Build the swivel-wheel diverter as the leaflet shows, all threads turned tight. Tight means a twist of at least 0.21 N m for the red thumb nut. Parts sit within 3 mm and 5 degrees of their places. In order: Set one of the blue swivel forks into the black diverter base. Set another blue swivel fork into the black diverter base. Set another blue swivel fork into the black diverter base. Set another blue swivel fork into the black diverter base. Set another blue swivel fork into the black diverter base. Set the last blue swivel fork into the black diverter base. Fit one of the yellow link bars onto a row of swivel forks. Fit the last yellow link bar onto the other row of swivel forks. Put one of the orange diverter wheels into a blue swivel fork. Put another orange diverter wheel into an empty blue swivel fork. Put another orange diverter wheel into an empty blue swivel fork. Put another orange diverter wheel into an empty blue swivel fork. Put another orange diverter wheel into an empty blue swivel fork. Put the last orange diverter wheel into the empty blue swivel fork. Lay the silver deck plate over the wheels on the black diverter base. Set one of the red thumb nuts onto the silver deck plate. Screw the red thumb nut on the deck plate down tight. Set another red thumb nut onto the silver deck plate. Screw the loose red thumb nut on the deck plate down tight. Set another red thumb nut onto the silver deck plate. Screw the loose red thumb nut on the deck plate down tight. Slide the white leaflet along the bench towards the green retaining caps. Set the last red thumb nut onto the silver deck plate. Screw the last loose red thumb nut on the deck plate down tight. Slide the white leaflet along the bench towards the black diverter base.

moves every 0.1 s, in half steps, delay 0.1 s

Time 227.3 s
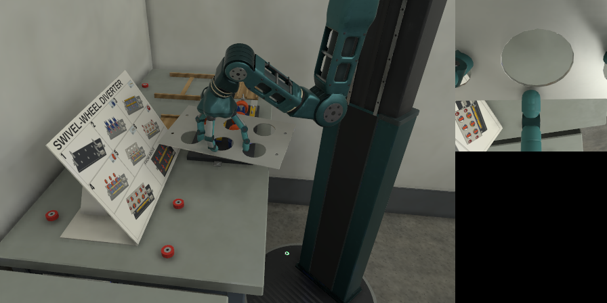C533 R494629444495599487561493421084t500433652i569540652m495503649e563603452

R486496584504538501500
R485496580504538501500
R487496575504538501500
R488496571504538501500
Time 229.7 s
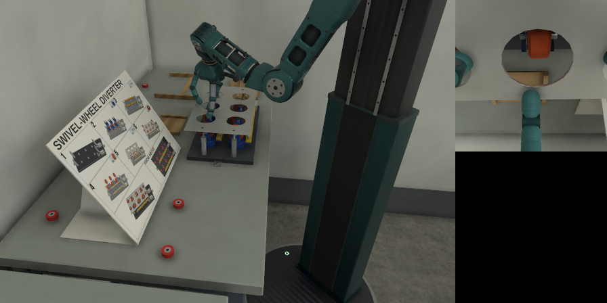C533 R480633520473596504441487421084t500433652i569540652m496503649e538595472

R505520495497500496500
R504516497
hold
hold
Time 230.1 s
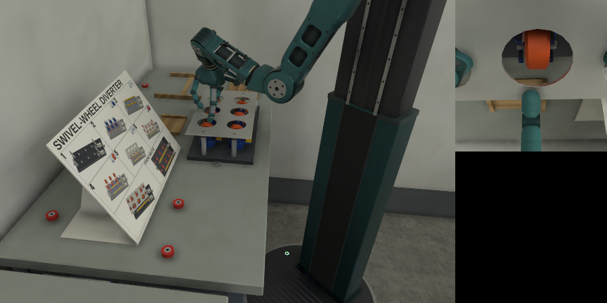C533 R480637520474597503440487421084t500433652i569540652m496503649e539596471

R500498500
hold
hold
R500500500
R502506500498500500500
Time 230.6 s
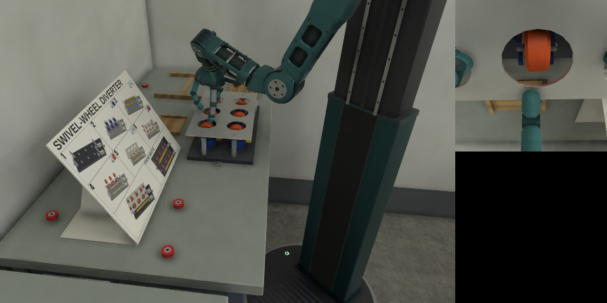C533 R480637520474597503440487421084t500433652i569540652m496503649e540596471

R502508500498500502500
R502508500500500502500
R502502500
hold
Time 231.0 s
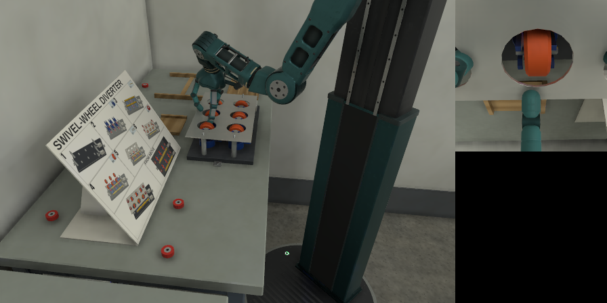C533 R480639520472596503441485421084t500433652i569540652m496503649e541596471

hold
hold
Rt500496501i503502501m490505501
Rt500486498i501501502m491505500
